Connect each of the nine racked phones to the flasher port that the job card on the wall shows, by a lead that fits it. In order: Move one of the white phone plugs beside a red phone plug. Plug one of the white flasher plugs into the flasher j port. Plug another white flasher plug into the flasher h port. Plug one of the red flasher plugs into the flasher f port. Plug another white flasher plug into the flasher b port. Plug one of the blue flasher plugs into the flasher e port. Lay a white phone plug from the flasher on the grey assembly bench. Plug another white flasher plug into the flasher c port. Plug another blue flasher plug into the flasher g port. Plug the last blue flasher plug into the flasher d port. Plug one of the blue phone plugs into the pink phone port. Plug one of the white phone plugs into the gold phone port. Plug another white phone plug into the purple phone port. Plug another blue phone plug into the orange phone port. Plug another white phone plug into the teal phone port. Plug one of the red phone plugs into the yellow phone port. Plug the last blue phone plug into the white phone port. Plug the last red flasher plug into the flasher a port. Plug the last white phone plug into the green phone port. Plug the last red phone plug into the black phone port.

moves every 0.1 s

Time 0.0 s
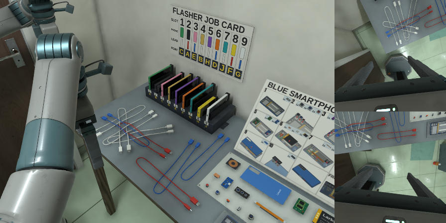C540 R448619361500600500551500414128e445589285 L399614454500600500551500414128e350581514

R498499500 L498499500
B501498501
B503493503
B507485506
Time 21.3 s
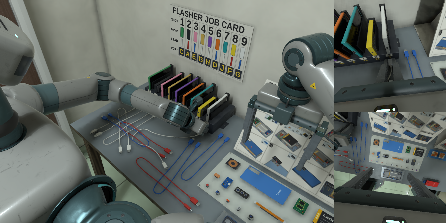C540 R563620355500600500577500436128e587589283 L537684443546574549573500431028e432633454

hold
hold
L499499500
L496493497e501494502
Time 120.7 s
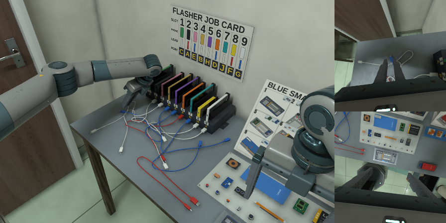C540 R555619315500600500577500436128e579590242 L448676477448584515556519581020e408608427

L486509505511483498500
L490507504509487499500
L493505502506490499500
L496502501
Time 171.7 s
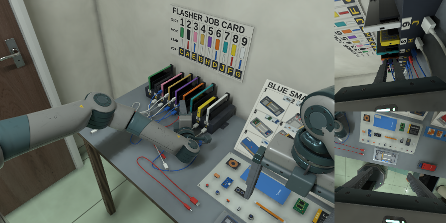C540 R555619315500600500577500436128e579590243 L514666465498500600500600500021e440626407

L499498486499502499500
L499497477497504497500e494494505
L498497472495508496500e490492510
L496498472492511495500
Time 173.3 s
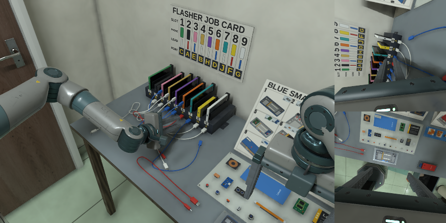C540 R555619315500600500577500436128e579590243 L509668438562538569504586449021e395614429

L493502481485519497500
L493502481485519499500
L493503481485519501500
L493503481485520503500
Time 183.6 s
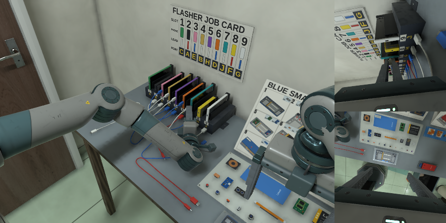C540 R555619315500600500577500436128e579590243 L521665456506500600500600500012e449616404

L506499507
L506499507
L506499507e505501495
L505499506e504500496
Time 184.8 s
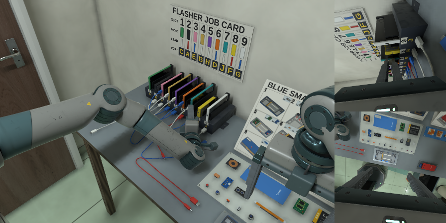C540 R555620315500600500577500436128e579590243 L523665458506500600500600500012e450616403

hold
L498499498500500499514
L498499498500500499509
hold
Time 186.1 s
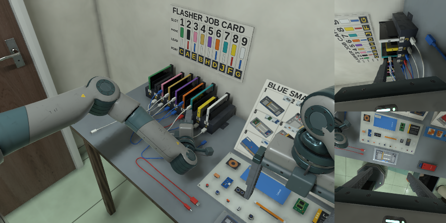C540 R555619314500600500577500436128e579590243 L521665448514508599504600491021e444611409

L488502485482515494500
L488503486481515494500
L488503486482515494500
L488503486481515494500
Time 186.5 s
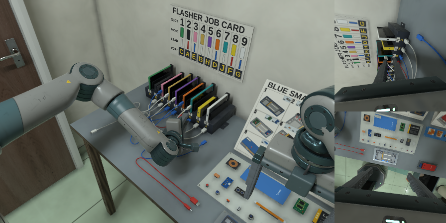C540 R555619315500600500577500436128e579590243 L517666442534529589508594467021e430604419

L488503485481515495500
L488502486481515496500e452484521
L488503485482515497500
L488503486482515500500
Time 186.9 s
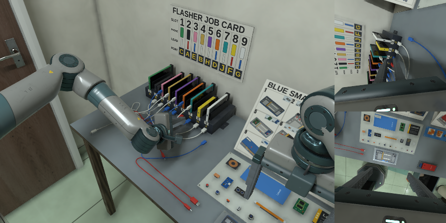C540 R555620315500600500577500436128e579590243 L513667437550544574505584446021e414599426

L488503486482516502500
L488503486483516505500
L488503486483516507500
L489503486484516508500e473470504
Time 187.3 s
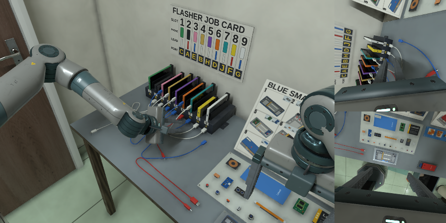C540 R555619315500600500577500436128e579590243 L509669432559560554490572431021e399593430

L489502486484516509500e478468502
L489502487484517510500
L489503486483517510500
L488503486483516510500
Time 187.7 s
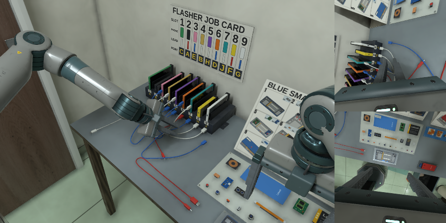C540 R555619315500600500577500436128e579590243 L506670428560574529469556423021e392582430

L488503486484516510500e498473496
L489503486485516511500e498487498
L489505485486516511500e500500500
L488507483487517512500e503508501
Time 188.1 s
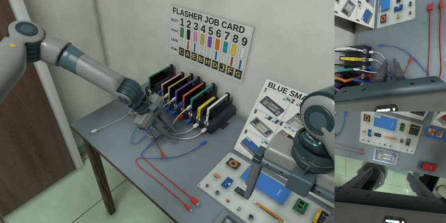C540 R555620315500600500577500436128e579590243 L502672423553585505449537422021e391576429

L486509481488517513497e508512501
L485513479490518514500
L484514478491518515500
L484515478492517515500
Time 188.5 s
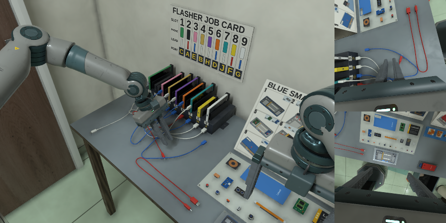C540 R555619315500600500577500436128e579590243 L498676417538591485430518431018e394580429

L485514479493516514500
L488511483494513511500
L491507489496510508500
L494503494
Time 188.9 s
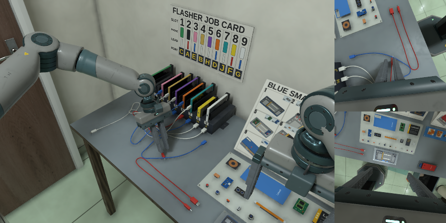C540 R555619315500600500577500436128e579590243 L494681411522594473418502443018e400585429

L496501497
L498500499500500501500
L498500499
hold
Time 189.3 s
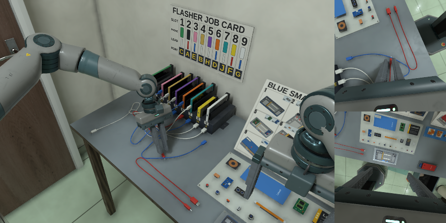C540 R555619315500600500577500436128e579590243 L493681411519594472417500444018e401585429

hold
hold
L499499500
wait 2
L499501500500503500500
L498503501500507500500
L497506503499513500500
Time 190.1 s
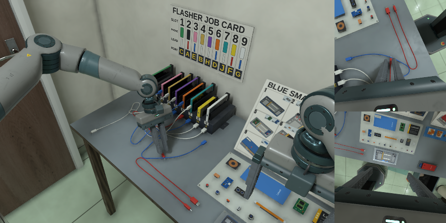C540 R555619315500600500577500436128e579590243 L493681411518594472416500446018e402586429

L497509505499517500500e513514498
L497513505500516500500
L498514503500512500500
L499512498
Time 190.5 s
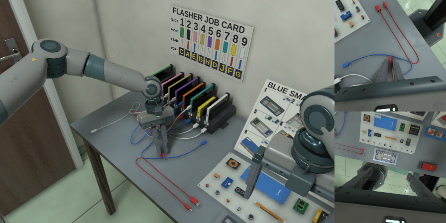C540 R555620315500600500577500436128e579590243 L493686413512594468407499463018e405590428

L500507495
L501502495
hold
hold
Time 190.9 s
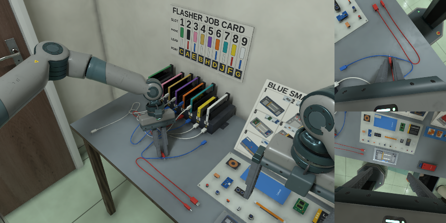C540 R555619315500600500577500436128e579590243 L493687412512594468406500465018e406591428

L499501498500500500482
hold
hold
hold
hold
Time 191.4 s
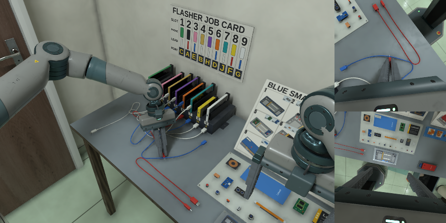C540 R555619315500600500577500436128e579590243 L493687411512594468406500465008e406591428

hold
L498500502
L496499505
L494497510500498500500
L494494513500494499500
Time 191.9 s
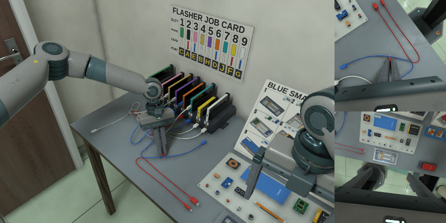C540 R555620314500600500577500436128e579590243 L492687413512594468407499464008e405592428

L495489510500488499500
L497485505500482500500e487486502
L498482501500478500500e489480501
L499481500500476500500e488480501
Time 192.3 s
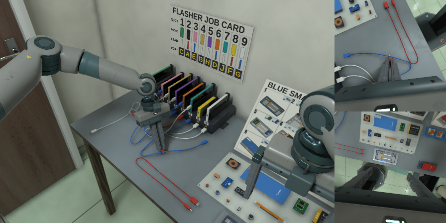C540 R555619315500600500577500436128e579590243 L491683415518594471415500448008e400587429

L500481500500475500500e489480500
L501482500500475500500
L502484502500476500500
L505485504500476500500
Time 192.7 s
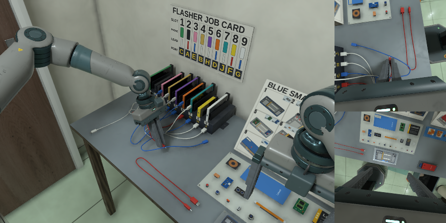C540 R555619315500600500577500436128e579590243 L492677416526594478436500423008e396580429

L508487508500476500500
L511489510500475500500e507483496
L515490514500475500500e511483495
L517492516500475500500e514491496
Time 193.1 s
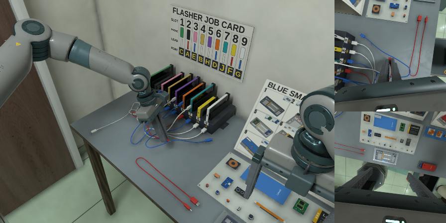C540 R555619315500600500577500436128e579590243 L496673420531594486461500408008e397574428

L518493517500476500500e512501498
L519494518501476499500e515500497
L519494518501475499500
L519493518501475499500e519497495
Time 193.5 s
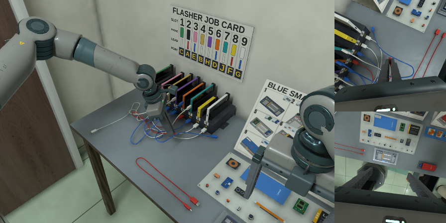C540 R555619315500600500577500436128e579590243 L502672425534594495485500401008e402573427

L519493518500475500500e518503496
L519494518500475500500
L519494518500475500500
L519494518501476499500
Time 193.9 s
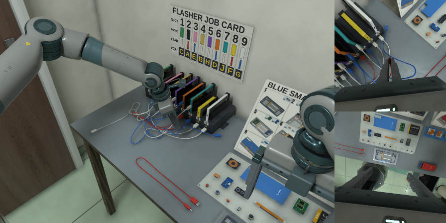C540 R555619315500600500577500436128e579590243 L510670432533594506518500402008e408572425

L519493518501476499500
L519494518501475500500e525504492
L519493518500475500500e527507492
L519494518500475500500
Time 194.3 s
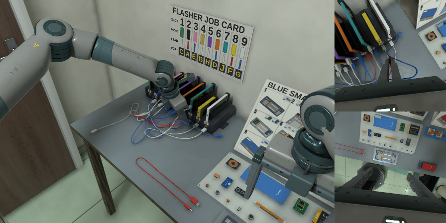C540 R555619315500600500577500436128e579590243 L517668439530594515545500411008e416572422

L519495519500476500500
L519496518501476500500
L517500517501479499500
L514503514501483499500
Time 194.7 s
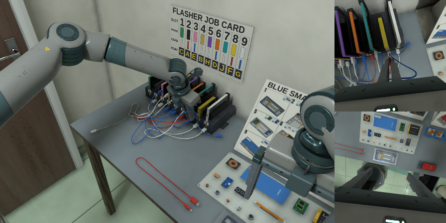C540 R555620314500600500577500436128e579590243 L523668445525594523567500426008e426573418

L509503510501490499500
L504501505500495500500
L500500503
hold
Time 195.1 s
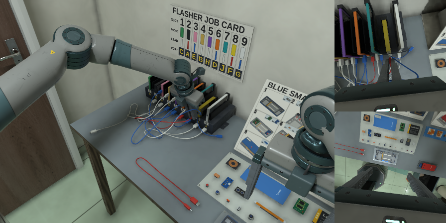C540 R555619315500600500577500436128e579590243 L525669447523594525572500431008e430575417

L499499500
hold
hold
hold
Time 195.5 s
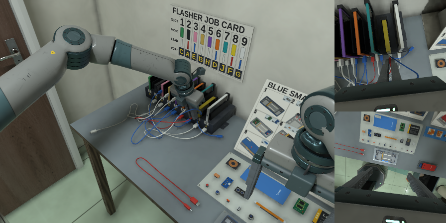C540 R555619315500600500577500436128e579590243 L525669447523594525572500431008e430575417

hold
hold
hold
hold
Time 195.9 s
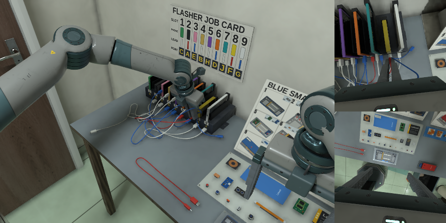C540 R555619315500600500577500436128e579590243 L525668447523594525572500431008e430575417

hold
hold
hold
hold
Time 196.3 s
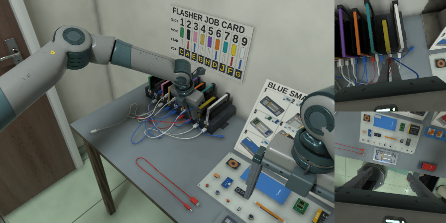C540 R555619315500600500577500436128e579590243 L525668447523594525572500431008e430575417

hold
hold
hold
hold
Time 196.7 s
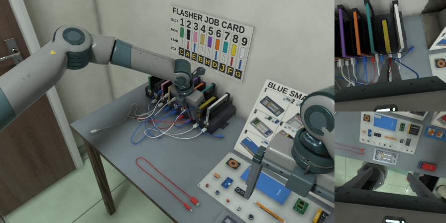C540 R555619315500600500577500436128e579590243 L525668447523594525572500431008e430575417

hold
hold
hold
hold
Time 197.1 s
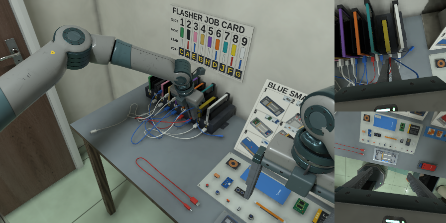C540 R555619315500600500577500436128e579590243 L525668447523594525572500431008e430575417

hold
hold
hold
hold
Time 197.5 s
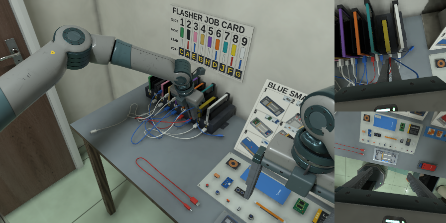C540 R555619315500600500577500436128e579590243 L525668447523594525572500431008e430575417

hold
hold
hold
hold
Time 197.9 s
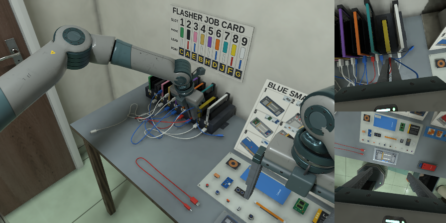C540 R555619315500600500577500436128e579590243 L525668447523594525572500431008e430575417

hold
hold
hold
hold
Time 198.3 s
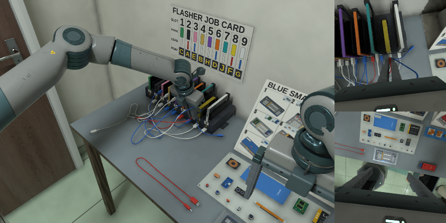C540 R555619315500600500577500436128e579590243 L525668447523594525572500431008e430575417

hold
hold
hold
hold
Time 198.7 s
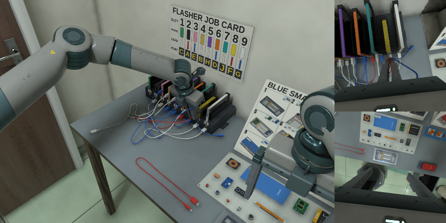C540 R555619315500600500577500436128e579590243 L525668447523594525572500431008e430575417

hold
hold
hold
hold
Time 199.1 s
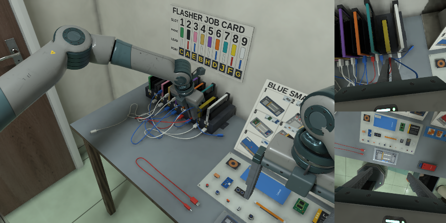C540 R555619315500600500577500436128e579590243 L525668447523594525572500431008e430575417

hold
hold
hold
hold
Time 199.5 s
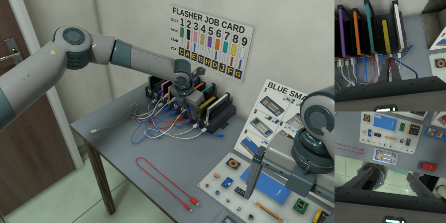C540 R555619315500600500577500436128e579590243 L525668447523594525572500431008e430575417

hold
hold
hold
hold
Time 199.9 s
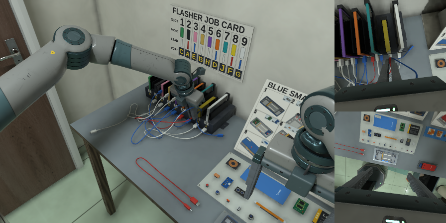C540 R555619315500600500577500436128e579590243 L525668447523594525572500431008e430575417

hold
hold
L500499501
L502499502501500499500
L504499504
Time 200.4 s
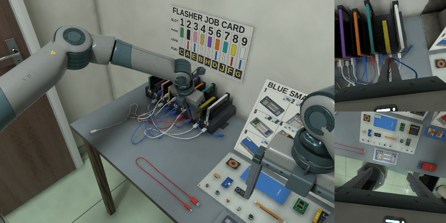C540 R555619315500600500577500436128e579590243 L526668447524594525572500431008e430575417

L505499505
L506499507
L506499508
L507499507
